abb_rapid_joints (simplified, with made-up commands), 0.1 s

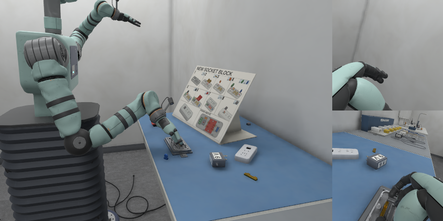R joints 15 16 -12 111 15 -122 151, 480 -313 21, 54 0 -84, 0 -100 0, 25, tips 13 13 91, 14 64 91, 5 37 58. L joints 4 104 49 130 -143 105 -72, 404 356 498, 84 -33 -42, -34 -94 7, 81, tips 13 10 103, 18 -89 104, 3 -89 105. Torso joints 286. Base. Camera 256 -1067 373, 21 94 -28, 98 -22 -1
T_ROB_R: MoveAbsJ [14.9,15.9,-11.7,111.2,15.0,-122.3,151.1], v10, fine, tool0;
T_ROB_R: g_MoveTo 25.2;
T_ROB_R: Set_thumb [12.8,12.7,90.6];
T_ROB_R: Set_index [13.7,63.5,91.4];
T_ROB_R: Set_middle [5.5,37.4,58.5];
T_ROB_L: MoveAbsJ [4.0,104.1,48.8,130.1,-142.7,105.5,-72.5], v10, fine, tool0;
T_ROB_L: g_MoveTo 80.6;
T_ROB_L: Set_thumb [12.7,10.3,103.3];
T_ROB_L: Set_index [17.8,-89.0,104.3];
T_ROB_L: Set_middle [3.4,-89.5,105.3];
Set_torso [286.3];
Set_base [0.0,0.0,0.0];

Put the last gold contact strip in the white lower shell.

T_ROB_R: MoveAbsJ [15.2,15.5,-11.2,111.7,15.2,-123.1,150.6], v20, fine, tool0;
T_ROB_R: g_MoveTo 22.8;
T_ROB_R: Set_thumb [13.3,14.6,90.6];
T_ROB_R: Set_index [13.6,63.9,91.3];
T_ROB_R: Set_middle [5.5,36.7,61.5];
Set_base [0.0,-0.1,0.0];
